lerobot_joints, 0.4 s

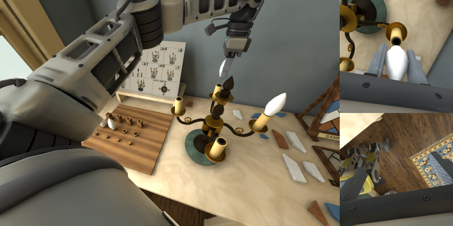R joints 24 116 14 110 129 -115 26, 250 -389 441, 0 0 -100, 0 -100 0, 110. L joints 110 16 -100 52 -72 99 146, 567 135 324, 0 0 -100, 94 34 0, 33. Torso joints 473. Base. Head 36 44. Camera 106 50 510, 58 43 -69, 59 -80 0
{"right_j1.pos": 23.9, "right_j2.pos": 115.7, "right_j3.pos": 13.8, "right_j4.pos": 109.5, "right_j5.pos": 129.0, "right_j6.pos": -115.0, "right_j7.pos": 26.2, "right_grip.pos": 100, "left_j1.pos": 110.1, "left_j2.pos": 15.7, "left_j3.pos": -99.9, "left_j4.pos": 51.7, "left_j5.pos": -72.1, "left_j6.pos": 98.7, "left_j7.pos": 145.8, "left_grip.pos": 30, "t1.pos": 472.9, "forward.pos": 0.0, "left.pos": 0.0, "turn_left.pos": 0.0, "pan.pos": 36.5, "tilt.pos": 43.7}

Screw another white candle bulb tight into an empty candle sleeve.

{"right_j1.pos": 23.8, "right_j2.pos": 115.7, "right_j3.pos": 13.8, "right_j4.pos": 109.5, "right_j5.pos": 129.0, "right_j6.pos": -115.0, "right_j7.pos": 26.2, "right_grip.pos": 100, "left_j1.pos": 109.4, "left_j2.pos": 16.2, "left_j3.pos": -100.1, "left_j4.pos": 52.7, "left_j5.pos": -72.4, "left_j6.pos": 97.8, "left_j7.pos": 146.1, "left_grip.pos": 25, "t1.pos": 472.8, "forward.pos": 0.0, "left.pos": 0.0, "turn_left.pos": 0.0, "pan.pos": 36.4, "tilt.pos": 43.7}
